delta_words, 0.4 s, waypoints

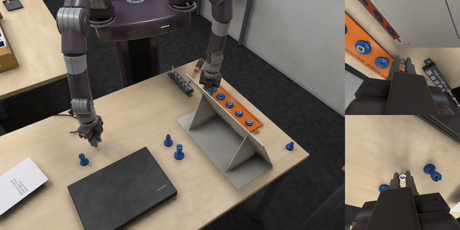R -316 898 653, 0 100 1, -37 1 -93, 19. L 179 895 940, -1 100 0, -95 -1 31, 19. Base. Camera 942, 0 75 67, 100 0 0

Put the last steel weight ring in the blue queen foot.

R right 1 tipaway 0 close 19 L right 65 up 15 away 14 cw 15 close 19 B500500500
